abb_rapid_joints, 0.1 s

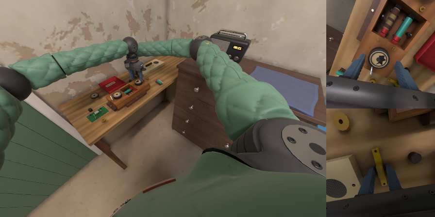R joints 90 31 -102 69 -86 79 -165, 976 -229 16, 0 0 -100, -38 93 0, 26. L joints 90 7 -91 80 89 -89 22, 805 -194 104, 0 1 -100, 77 63 0, 67. Torso joints 590. Base. Head -28 49. Camera 136 -42 545, 57 -31 -76, -48 -88 0
T_ROB_R: MoveAbsJ [89.8,31.4,-101.7,68.9,-86.4,78.6,-164.8], vmax, fine, tool0;
T_ROB_R: g_MoveTo 25.8;
T_ROB_L: MoveAbsJ [89.7,7.4,-91.4,80.5,89.3,-88.7,22.5], vmax, fine, tool0;
T_ROB_L: g_MoveTo 66.8;
Set_torso [589.5];
Set_base [0.0,0.0,0.0];
Set_head [-28.5,48.6];

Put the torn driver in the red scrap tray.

T_ROB_R: MoveAbsJ [89.9,31.3,-101.7,69.0,-86.4,78.7,-164.7], vmax, fine, tool0;
T_ROB_L: MoveAbsJ [89.6,6.7,-91.3,79.7,89.1,-88.5,22.4], vmax, fine, tool0;
